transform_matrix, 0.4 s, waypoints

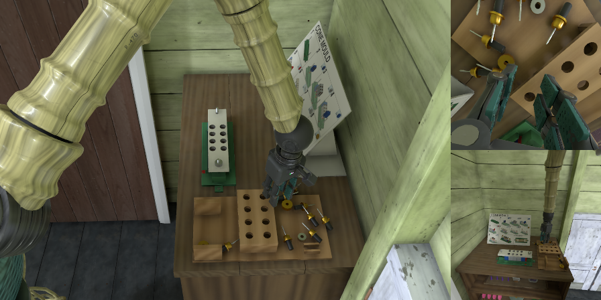R 541 -560 919, 2 7 -100, -77 63 3, 36. Base. Camera -162 -662 1852, 63 22 -74, 33 -94 0
matrix: -0.632 -0.775 0.015 0.541 -0.772 0.631 0.071 -0.560 -0.065 0.033 -0.997 0.919; gripper: 0.036
base: 0.000 0.000 0.000

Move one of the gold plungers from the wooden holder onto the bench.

matrix: -0.450 -0.892 0.035 0.519 -0.887 0.451 0.098 -0.638 -0.103 0.013 -0.995 0.906
